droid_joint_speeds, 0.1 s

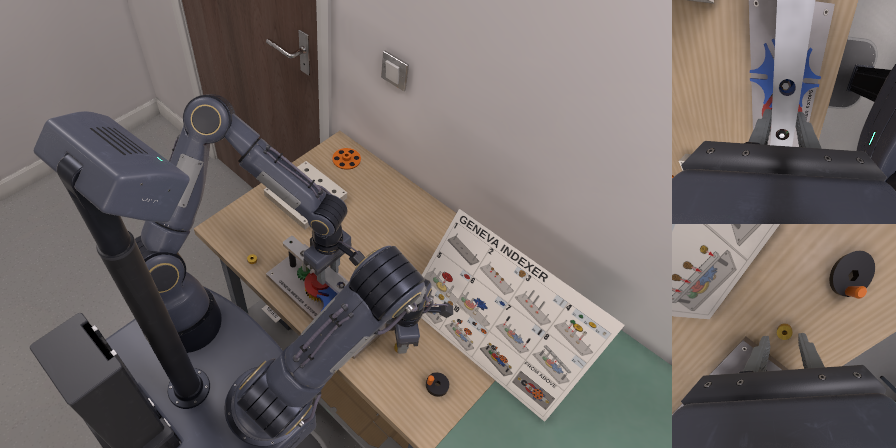R joints -7 35 -12 115 -25 32 58, 411 -223 50, 0 0 -100, -64 -77 0, 41. L joints -9 44 33 107 -45 58 -20, 380 -2 124, -1 -1 -100, -100 -1 1, 34. Torso joints 519. Base. Camera -132 -559 1292, 43 44 -79, 72 -69 0

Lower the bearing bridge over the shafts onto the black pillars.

[0.00, 0.00, 0.00, 0.00, 0.00, 0.00, 0.00, 0.63, -0.01, 0.06, -0.04, -0.01, -0.05, -0.05, 0.02, 1.00, 0.000, 0.000, 0.000, 0.00]
